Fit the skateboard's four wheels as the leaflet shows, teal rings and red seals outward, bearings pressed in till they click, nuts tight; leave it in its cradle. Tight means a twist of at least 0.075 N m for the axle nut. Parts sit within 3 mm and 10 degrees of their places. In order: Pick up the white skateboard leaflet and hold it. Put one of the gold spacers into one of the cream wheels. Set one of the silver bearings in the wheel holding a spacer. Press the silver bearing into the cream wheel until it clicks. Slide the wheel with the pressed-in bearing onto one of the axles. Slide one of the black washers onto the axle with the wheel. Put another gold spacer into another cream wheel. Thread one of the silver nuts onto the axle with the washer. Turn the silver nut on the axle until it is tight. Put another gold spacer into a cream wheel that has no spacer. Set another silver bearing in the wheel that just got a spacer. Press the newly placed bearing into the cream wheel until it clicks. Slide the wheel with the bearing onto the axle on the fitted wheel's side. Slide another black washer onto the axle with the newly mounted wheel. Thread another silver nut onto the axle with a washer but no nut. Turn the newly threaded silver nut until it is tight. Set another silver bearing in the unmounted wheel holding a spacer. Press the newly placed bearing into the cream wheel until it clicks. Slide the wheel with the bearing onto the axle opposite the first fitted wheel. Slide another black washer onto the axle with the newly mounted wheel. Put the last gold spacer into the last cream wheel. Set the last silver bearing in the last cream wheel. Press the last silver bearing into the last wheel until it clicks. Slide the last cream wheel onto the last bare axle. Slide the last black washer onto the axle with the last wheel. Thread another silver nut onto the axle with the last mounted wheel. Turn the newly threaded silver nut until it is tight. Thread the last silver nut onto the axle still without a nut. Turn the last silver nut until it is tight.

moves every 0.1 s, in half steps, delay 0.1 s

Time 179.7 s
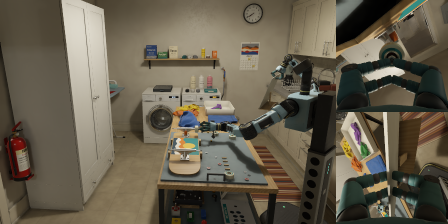C516 R746585821464590524575543451000t519493607i519505607m481506608r481493608e805591772 L557657704400500510493429430003t519509609i519490609m481495607r481505607e625639625

L499526504355500514500e488482521
L498526499355500514500
L497526493353500512500
L498524489353500512500
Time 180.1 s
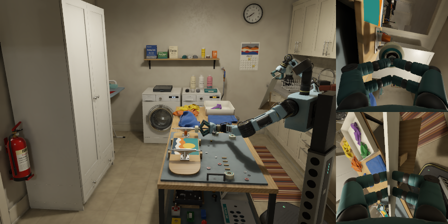C516 R746585821464590524575543451000t519493607i519505607m481506608r481493608e805591772 L557661705400500510500400494003t519509609i519490609m481495607r481505607e624636628

R499496494 L496522485353500512500
L497516483379500511500
L497510488423500508500
L497504490463500503500
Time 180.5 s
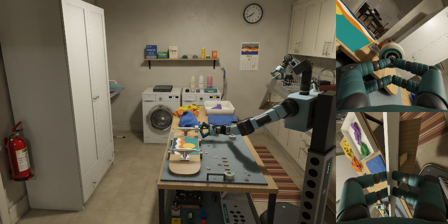C516 R746585821464590524575543451000t519493607i519505607m481506608r481493608e805591772 L557664704400500510507427568003t519509609i519490609m481495607r481505607e623634628

hold
hold
L498500496
Lt500494496i500509494m500506496r500494496
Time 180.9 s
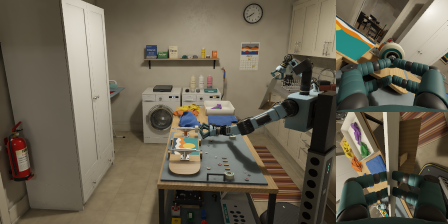C516 R746585821464590524575543451000t519493607i519505607m481506608r481493608e806591772 L556665703400500510508440579003t519509609i519490609m481495607r481506607e623634628

L498500496503500500500t500498499i500503498m500502499r500498499
L498500496506500499500t500501500i500499500m500499500r500501500
L498498499516500499500t500504500i500496500m500497500r500503500
L498496499531500498500t500506500i500494500m500495499r500505499
L499490504569502493500t500509500i500493500m500491500r500509500
L503486507606502490500m500491501r500508501
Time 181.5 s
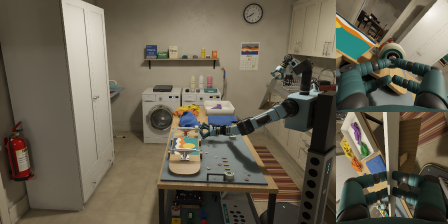C516 R746585821464590524575543451000t519493607i519505607m481506608r481493608e805591772 L556665703400500509507434575009t519513609i519488609m481492607r481508607e623634628

L504480508634502488500t500502500r500507502
L502476504645500486500m500496501
L500474500648500486500
L499474494651500486500m500499501e506510492
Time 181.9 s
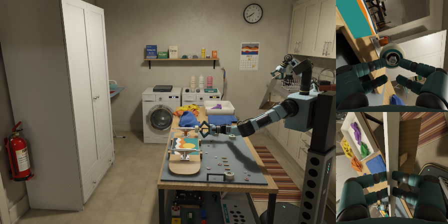C516 R746585821464590524575543451000t519493607i519505607m481506608r481493608e805591772 L556662704401500510502402519019t519518609i519483609m481484608r481516608e624636627

L500476490651500486500
L499480484651500486500
L500482480650500487500
L499486477650500487500
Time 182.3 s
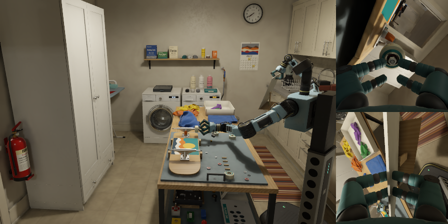C516 R746585821464590524575543451000t519493607i519505607m481506608r481493608e805591772 L556658703401500510492428431019t519517609i519483609m481483609r481517609e626638624

L499490474650500487500
L499494474651500486500
L499500474651500486500
L499504474651500486500e516520484
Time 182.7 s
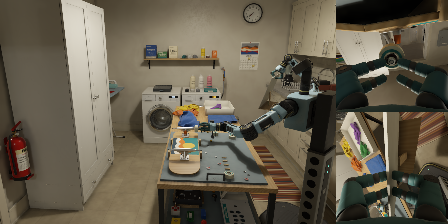C516 R746585821464590524575543451000t519493607i519505607m481506608r481493608e805591772 L556657700401500510490494401019t519517609i519483609m481482609r481517609e627641621

L499510477650500487500e517522487
L498514479650498487500
L500518483650500487500
L499520487651500486500
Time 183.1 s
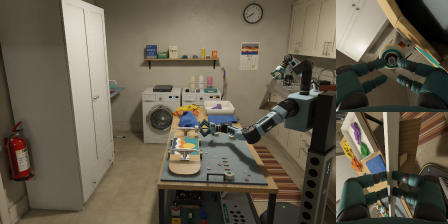C516 R746585821464590524575543451000t519493607i519505607m481506608r481493608e805591772 L555658696401500510494579438019t519517609i519483609m481482609r481517609e631645618

L501524491651500486500
L501522496650500487500e535546510
L502522501650500487500e534546517
L503520507650500487500e537548524
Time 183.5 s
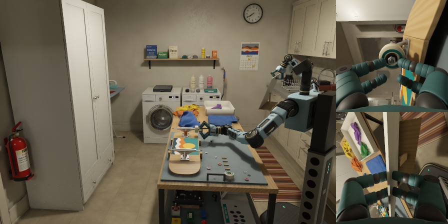C516 R746585820464590524575543451000t519493607i519505607m481506608r481493608e805591772 L555662696401500510502598519019t519517609i519483609m481482609r481517609e637653619

L502520511650500487500e541550529
L503516512643500487500e540546534
L503510510603500490500
L502504504558500495500
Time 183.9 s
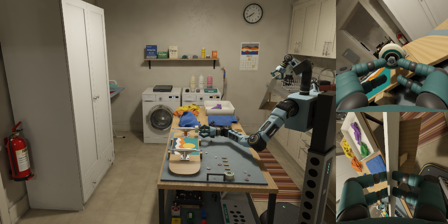C516 R746585821464590524575543451000t519493607i519505607m481506608r481493608e805591772 L555665698401500510509552585019t519517609i519483609m481482609r481517609e643660623

hold
hold
hold
hold
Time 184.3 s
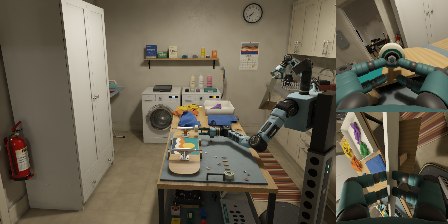C516 R746585821464590524575543451000t519493607i519505607m481506608r481493608e805591772 L556666698401500510510538592019t519517609i519483609m481482609r481517609e644661624

Lt500495500i500505500m500505500r500495500
hold
Lt500495500i500505500m500505500r500495500
Lt500495500i500505500m500505500r500495500
Lt500495500i500505500m500505500r500495500
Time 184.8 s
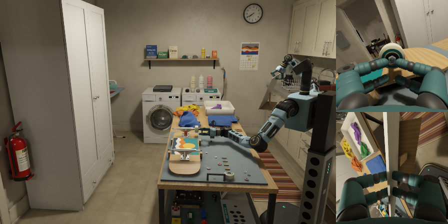C516 R746585821464590524575543451000t519493607i519505607m481506608r481493608e805591772 L556666698401500510509538592010t519513609i519487609m481487609r481513609e644661624

Lt500497500i500505500m500505500r500495500
Lt500501500i500499500m500505500r500495500
L498500496m500505500r500495500
Lt500497498i500504497m500503497r500497498
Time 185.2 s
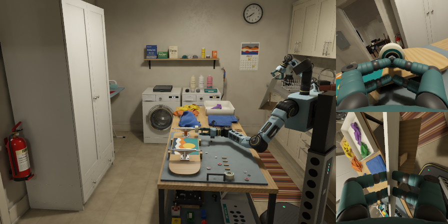C516 R746585821464590524575543451000t519493607i519505607m481506608r481493608e805591772 L556665698401500510509538592004t519510609i519490609m481493609r481507609e644661623

Lt500494497i500507496m500505495r500496496
L499498494484500501500t500496499i500505498m500502497r500498497
L499496492459500502500t500496498i500505497
L498492486424500507500i500506497m500503498r500497498
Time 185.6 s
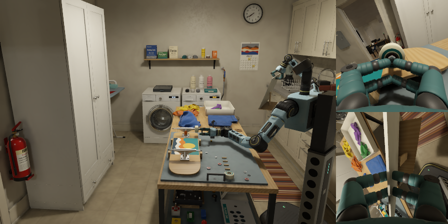C516 R746585821464590524575543451000t519493607i519505607m481506608r481493608e805591772 L556666698401500510509542590003t519509609i519490609m481494608r481506608e643660623

L497488483391498510500t500496497i500507496m500504497r500497497
L496482485370500512500t500495497r500496497e461456479
L498478486359500514500i500508495m500505497e458450480
L497476490355500514500t500494496i500509494m500505496r500495496e457448484
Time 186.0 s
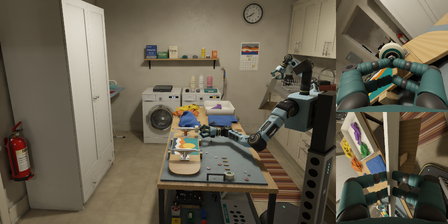C516 R746585820464590524575543451000t519493607i519505607m481506608r481493608e805591772 L556664696401500510505585552003t519509609i519490609m481494608r481506607e638654619

L498476496353500512500e463452490
L497476500352498514500i500510493m500506495r500494495e465456497
L498476506352498514500
L499480512352500514500t500493495i500511492m500507495r500493495
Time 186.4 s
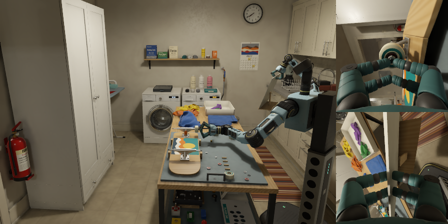C516 R746585820464590524575543451000t519493607i519505607m481506608r481493608e805591772 L556660695401500510497596472003t519509609i519490609m481494607r481506607e632647618

L499482514353500512500
L500486517353500512500i500512491m500508494r500492494
L500492520353500512500
L499496522353500515500
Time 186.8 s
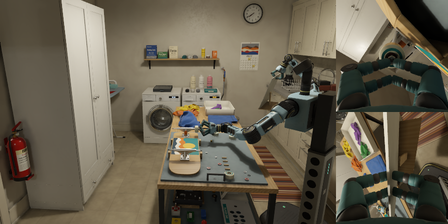C516 R746585820464590524575543451000t519493607i519505607m481506608r481493608e805591772 L556657697401500510492553416003t519509609i519490609m481495607r481506607e629643619

L501502523353500515500
L499508522353500515500
L500512520352500514500
L500516517353500512500e486484527
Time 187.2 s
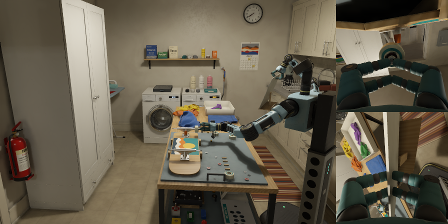C516 R746585821464590524575543451000t519493607i519505607m481506608r481493608e805591772 L556656701401500510490474404003t519509609i519490609m481495607r481505607e627640622

L499520514353500512500e486482522
L499524509353500512500e487484525
L499526504352500514500
L498526499353500512500
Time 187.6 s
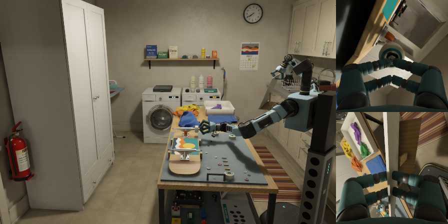C516 R746585821464590524575543451000t519493607i519505607m481506608r481493608e805591772 L556659705400500510496407464003t519509609i519490609m481495607r481505607e624637627

L496526495353500512500
L497524490355500514500
L496522485353500512500
L496518485379500511500
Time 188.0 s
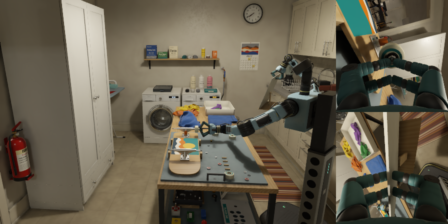C516 R746585821464590524575543451000t519493607i519505607m481506608r481493608e805591772 L556663704400500510505410544003t519509609i519490609m481495607r481505607e623635629

L497510488421500507500
hold
hold
hold
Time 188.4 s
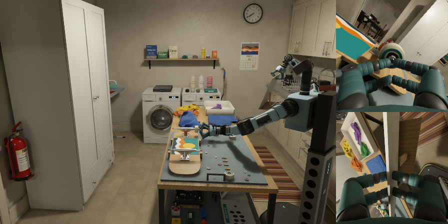C516 R746585821464590524575543451000t519493607i519505607m481506608r481493608e805591772 L556665703400500510508438578003t519509609i519490609m481495607r481505607e623634628

L498500496
Lt500494496i500509494m500506496r500494496
Lt500498499i500503498m500502499r500498499
L498500496504500498500t500501500i500499500m500499500r500501500
L498500499514500498500t500504500i500496500m500497500r500503500
L498496499530500497500t500506500i500494500m500495499r500505499
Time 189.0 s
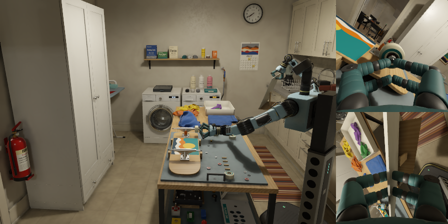C516 R746585821464590524575543451000t519493607i519505607m481506608r481493608e805591772 L556665703400500510508438578004t519510609i519490609m481493608r481507608e623634628

L499492504568502495500t500509500i500492500m500491500r500509500
L501484508606502490500i500495500m500491501r500508501
L503480507634502488500t500503500r500507502
L502476504645500486500e507512497
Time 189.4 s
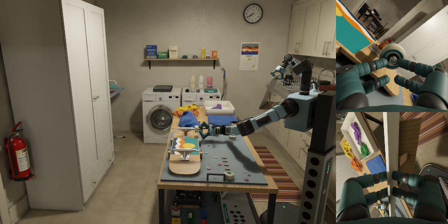C516 R746585821464590524575543451000t519493607i519505607m481506608r481493608e805591772 L556663704401500510505412548019t519518609i519483609m481485608r481514608e624636628

L501476498650500487500t500499500m500498501e506510495
L501474496651500486500
L500476490651500486500
L499478484651500486500
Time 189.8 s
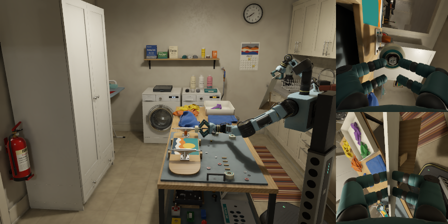C516 R746585821464590524575543451000t519493607i519505607m481506608r481493608e806591772 L556660704401500510497406467019t519518609i519483609m481483609r481517609e625637626

L500482480650500487500
L499486477650500487500
L499490474650500487500
L499494474651500486500
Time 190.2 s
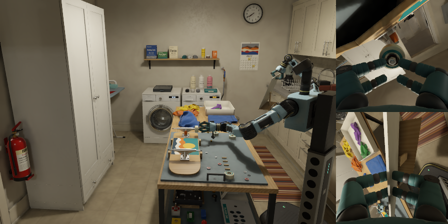C516 R746585821464590524575543451000t519493607i519505607m481506608r481493608e806591772 L556657702401500510491454412019t519518609i519483609m481483609r481517609e626639623

L499500474651500486500e514516481
L499504474650500487500
L499510477650500487500
L500514480650500487500
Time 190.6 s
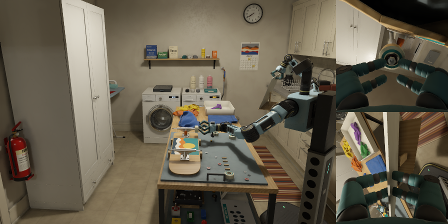C516 R746585821464590524575543451000t519493607i519505607m481506608r481493608e806591772 L555657698401500510491536407019t519518609i519483609m481483609r481517609e629642620

L500518483651500486500
L501520486651500486500e526538499
L500524490651500486500e529540504
L501524496650500487500e532544511
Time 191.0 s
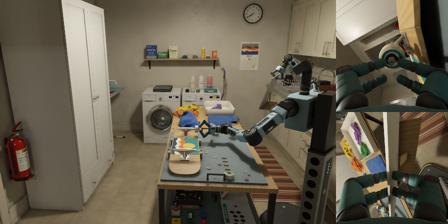C516 R746585821464590524575543451000t519493607i519505607m481506608r481493608e805591772 L555660696401500510498597477019t519518609i519483609m481483609r481517609e634649618

L500522503650500487500e536548519
L503522507650500487500e538550525
L502518511650500487500e541550529
L503516512643500487500e540546534
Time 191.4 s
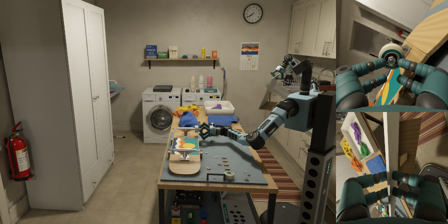C516 R746585821464590524575543451000t519493607i519505607m481506608r481493608e805591772 L555664697401500510506582558019t519518609i519483609m481483609r481517609e640656621

L503510510603500490500e528534525
L502504504558500495500
hold
hold
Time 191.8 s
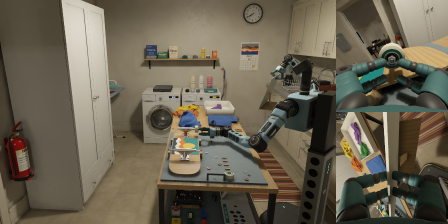C516 R746585821464590524575543451000t519493607i519505607m481506608r481493608e805591772 L555666698401500510509540591019t519518609i519483609m481483609r481517609e643660623

hold
hold
Lt500495500i500505500m500505500r500495500
hold
Lt500495500i500505500m500505500r500495500
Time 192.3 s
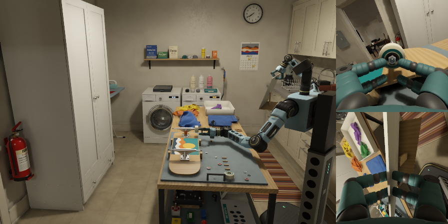C516 R746585821464590524575543451000t519493607i519505607m481506608r481493608e805591772 L555666698401500510509538592015t519516609i519484609m481484609r481516609e643661624

Lt500495500i500505500m500505500r500495500
Lt500495500i500505500m500505500r500495500
Lt500495500i500505500m500505500r500495500
Lt500501500i500499500m500505500r500495500
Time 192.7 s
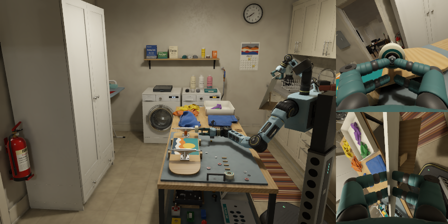C516 R746585821464590524575543451000t519493607i519505607m481506608r481493608e805591772 L555666698401500510509538592006t519511609i519489609m481489609r481511609e643661624

Li500499500m500505500r500495500
Lt500498498i500504497m500502498r500498498
Lt500494497i500508495m500505495r500495495
L499500494484500501500t500495499i500505498m500502497r500498497
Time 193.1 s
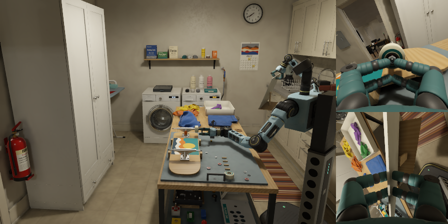C516 R746585821464590524575543451000t519493607i519505607m481506608r481493608e805591772 L556665698401500510509538592005t519511609i519490609m481493610r481507609e644661623

L499496492459500502500t500496498i500505497
L498492486424498507500i500506497m500503498r500497498
L497488483389498511500t500496497i500507495m500504497
L497482483363500512500t500495497i500508495r500496497e460454476
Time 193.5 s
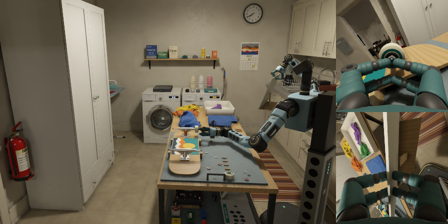C516 R746585821464590524575543451000t519493607i519505607m481506608r481493608e805591772 L556665698401500510509554584003t519509609i519490609m481494608r481506608e642659622

L498478486350500513500e456446478
L497476490345500514500t500495496i500509494m500505496r500495496e456444483
L498474496345500514500
L499476502345500514500t500494495i500511492m500506495r500494495
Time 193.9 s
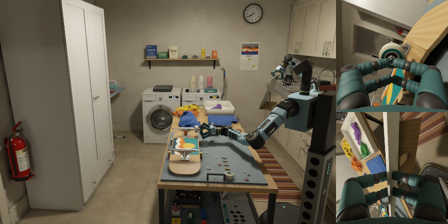C516 R746585820464590524575543451000t519493607i519505607m481506608r481493608e805591772 L555662695401500510502598520003t519509609i519490609m481494607r481506607e636652618

Ri500487490m500486487 L500476507345500514500
L499480512345500514500t500493495i500512492m500507495r500493495
L500484517345500514500
L500488520343500515500t500492494i500513490m500508494r500492494
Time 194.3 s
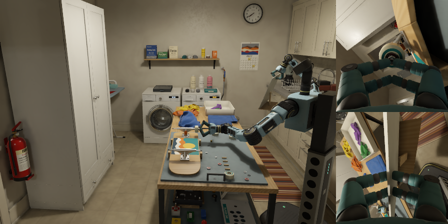C516 R746585820464590524575543451000t519493607i519505607m481506607r481493608e805591772 L555658697401500510493571430003t519509609i519490609m481494607r481505607e630644619

L501494523343500515500
L501500523345500514500i500514489m500509493r500491493
L501506523345500514500e482480529
L499510522345500514500e482480529
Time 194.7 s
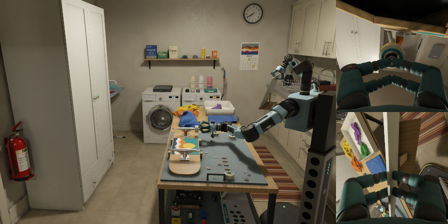C516 R746585821464590524575543451000t519493607i519505607m481506607r481493608e805591772 L556656700400500510490502401003t519509609i519490609m481495607r481505607e628641621

L500516520345500514500
L499520514345500514500
L499524512346500515500
L498526506345500514500
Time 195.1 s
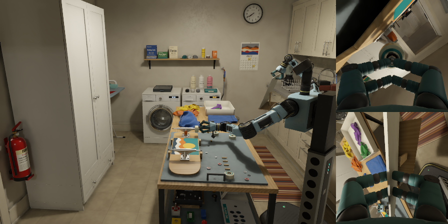C516 R746585821464590524575543451000t519493607i519505607m481506607r481493608e805591772 L556658704400500510494424435003t519509609i519490609m481495607r481505607e625638625

L497526500345500514500t500491493
L498526496353500512500
L497522490369502511500
L498518489387500510500
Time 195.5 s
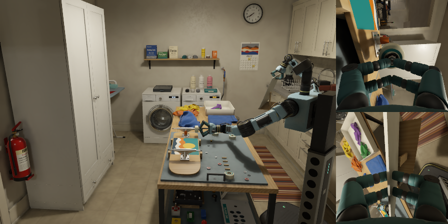C516 R746585821464590524575543451000t519493607i519505607m481506607r481493608e805591772 L556662705400500509503403525003t519510609i519490609m481495607r481505607e623636628

L497514488408500508500
L498510489427500506500
L497508490443500503500
L497506493460500504500
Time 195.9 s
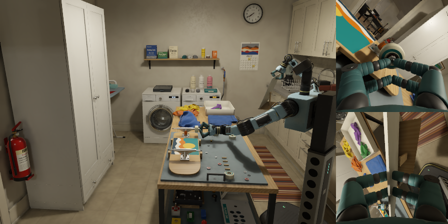C516 R746585821464590524575543451000t519493607i519505607m481506607r481493608e805591772 L556664703400500510507429570004t519510609i519490609m481495607r481505607e623634628

hold
hold
Rm500486488
L497502498498502499500
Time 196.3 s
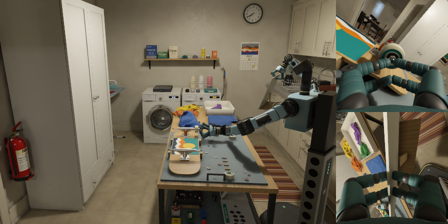C516 R746585821464590524575543451000t519493607i519505607m481506607r481493608e805591772 L556665703400499509508439579004t519510609i519490610m481495607r481505607e623634628

hold
hold
hold
L500500497500500500500
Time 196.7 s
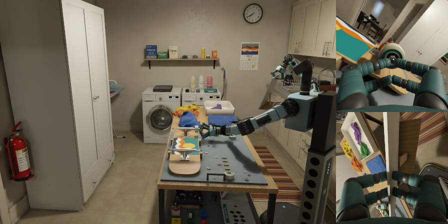C516 R746585821464590524575543451000t519493607i519505607m481506607r481493608e805591772 L556665703401500510508439579004t519510609i519490610m481495607r481505607e623634628

hold
hold
hold
hold
hold
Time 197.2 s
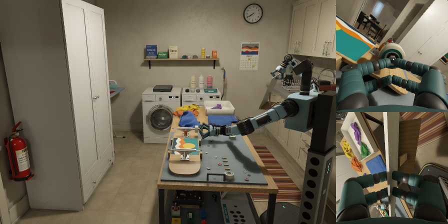C516 R746585821464590524575543451000t519493607i519505607m481506607r481493608e805591772 L556665703400500510508439579004t519510610i519490610m481495607r481505607e623634628

Lm500508493r500492493
Li500515488
Li500514488
Lt500495497i500507495m500502497r500498497
Lt500501500i500499500m500497500r500503500
Lt500503500i500497500m500495500r500505500
Lt500505500i500495500m500493500r500507500
